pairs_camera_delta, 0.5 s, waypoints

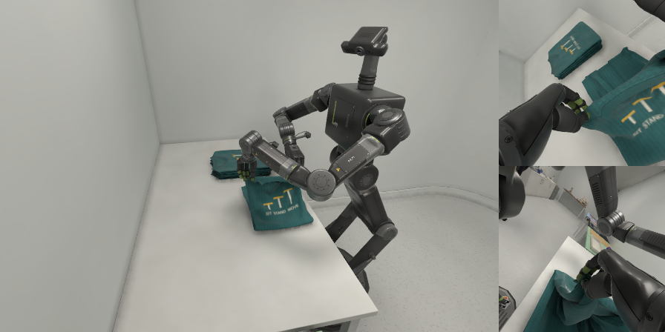R 226 36 1186, 6 98 17, 18 16 -97, 0, tips 5 50 119, 18 55 124, 2 63 128, -13 53 122, -28 54 109. L 7 58 1147, 3 94 33, 19 32 -93, 0, tips 21 -45 122, 23 -61 127, 4 -56 126, -13 -51 122, -27 -52 109. Base. Camera 784, 0 -88 -48

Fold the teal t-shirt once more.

R: position x=-11 y=+18 z=+67 rotation rx=-2.1 ry=+0.3 rz=-0.5 thumb thumb_x=+16 thumb_y=+26 thumb_z=-16 index index_x=+2 index_y=-18 index_z=-8 middle middle_x=+3 middle_y=-17 middle_z=-8 ring ring_x=+0 ring_y=-2 ring_z=-1 little little_x=+0 little_y=+1 little_z=+0 | L: position x=-10 y=+17 z=+68 rotation rx=-1.2 ry=+0.0 rz=-0.1 thumb thumb_x=+0 thumb_y=-33 thumb_z=-20 index index_x=-4 index_y=+26 index_z=-12 middle middle_x=+1 middle_y=+13 middle_z=-6 ring ring_x=+0 ring_y=+0 ring_z=+0 little little_x=+0 little_y=+0 little_z=+0 | base forward=+0 left=+0 turn_left=+0.0
